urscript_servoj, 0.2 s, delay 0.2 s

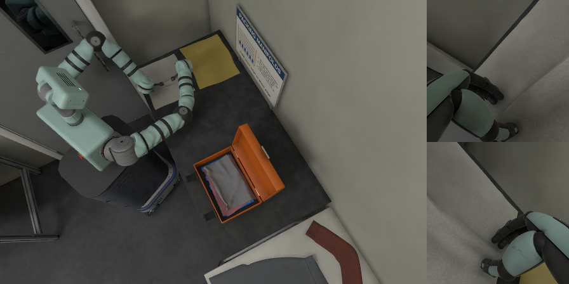R joints 78 29 -64 61 104 -59 -9, 616 -9 12, 1 1 -100, 43 90 2, 27, tips 13 22 104, 17 62 105, 3 63 105. L joints 115 23 -116 103 -122 98 -46, 444 73 12, 1 1 -100, -43 -90 -1, 39, tips 13 -14 104, 18 -64 105, 4 -67 105. Torso joints 224. Base. Camera 96 -785 1319, 22 26 -94, 62 -78 -7
servoj([1.3542, 0.5081, -1.1125, 1.0667, 1.8212, -1.0294, -0.1579]) # right
rq_move(169) # right
set_thumb([0.013, 0.022, 0.104]) # right
set_index([0.017, 0.062, 0.105]) # right
set_middle([0.003, 0.063, 0.105]) # right
servoj([2.0113, 0.3993, -2.0298, 1.7895, -2.1335, 1.7186, -0.8089]) # left
rq_move(131) # left
set_thumb([0.013, -0.014, 0.104]) # left
set_index([0.018, -0.064, 0.105]) # left
set_middle([0.004, -0.067, 0.105]) # left
set_torso([0.224])
set_base([0.000, 0.000, 0.0000])

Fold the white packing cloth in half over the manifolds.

servoj([1.3526, 0.5076, -1.1131, 1.0642, 1.8228, -1.0316, -0.1606]) # right
rq_move(81) # right
set_thumb([0.013, 0.003, 0.104]) # right
set_index([0.018, 0.070, 0.105]) # right
set_middle([0.004, 0.072, 0.105]) # right
servoj([2.0096, 0.3928, -2.0339, 1.7843, -2.1347, 1.7209, -0.8091]) # left
rq_move(94) # left
set_thumb([0.013, -0.007, 0.105]) # left
set_index([0.018, -0.069, 0.105]) # left
set_middle([0.003, -0.071, 0.106]) # left
set_base([0.000, 0.000, -0.0005])
